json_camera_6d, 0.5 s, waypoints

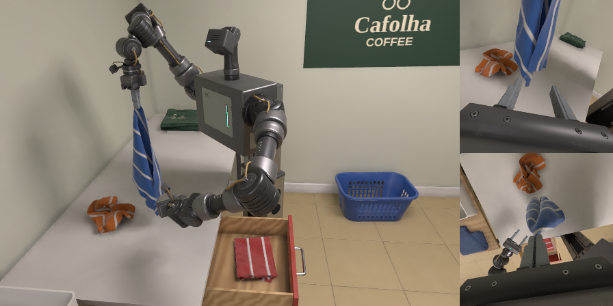R -355 -184 1215, 2 90 43, 16 -43 89, 2. L -245 185 1237, -42 -7 91, 89 -24 39, 54. Base. Camera 1723, -4 -89 -46
{"right": {"position": [-0.355, -0.184, 1.215], "rotation": [-0.987, -0.047, 0.151, 0.156, -0.429, 0.890], "gripper": 0.002}, "left": {"position": [-0.245, 0.185, 1.237], "rotation": [-0.191, -0.968, -0.163, 0.889, -0.241, 0.389], "gripper": 0.054}, "base": [0.000, 0.000, 0.000]}

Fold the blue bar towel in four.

{"right": {"position": [-0.354, -0.183, 1.216], "rotation": [-0.999, 0.037, -0.006, -0.022, -0.442, 0.897], "gripper": 0.000}, "left": {"position": [-0.243, 0.190, 1.237], "rotation": [-0.181, -0.968, -0.172, 0.898, -0.234, 0.374], "gripper": 0.051}, "base": [0.001, 0.000, 0.001]}
